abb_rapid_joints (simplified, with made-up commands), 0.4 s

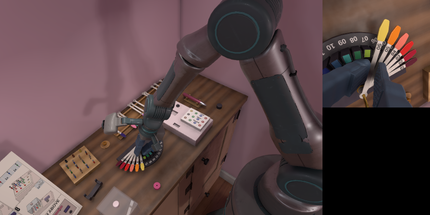R joints -12 29 125 57 17 -6, 512 164 42, 23 30 -93, 55 75 37, 12. Torso joints 217. Camera 112 413 768, 49 -48 -73, -74 -67 -6
MoveAbsJ [-12.0,28.5,124.9,57.1,16.7,-5.6], v10, fine, tool0;
g_MoveTo 11.6;
Set_torso [216.8];

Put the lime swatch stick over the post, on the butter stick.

MoveAbsJ [-12.0,24.1,124.6,46.0,19.6,6.0], v150, fine, tool0;
